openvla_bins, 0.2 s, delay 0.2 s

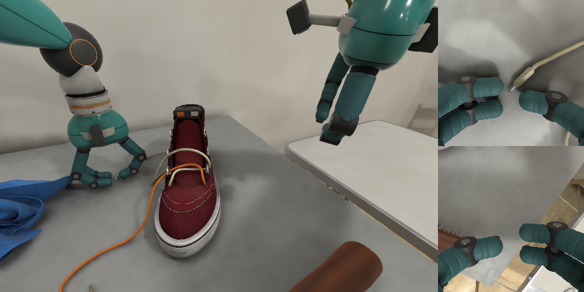R 141 -21 251, -2 75 67, 44 -59 68, 14, tips 0 -16 129, 12 15 130, -12 15 131. L -208 69 392, 0 87 50, 90 -22 38, 13, tips 0 16 129, 12 -14 131, -12 -14 131. Base. Head -12 30. Camera 1060, 0 -86 -50

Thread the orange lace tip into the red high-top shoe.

128 128 128 128 128 128 28 128 128 128 128 128 128 128 128 128 128 122 124 128 128 128 28 128 128 128 128 128 128 128 128 128 128 128 128 128 128
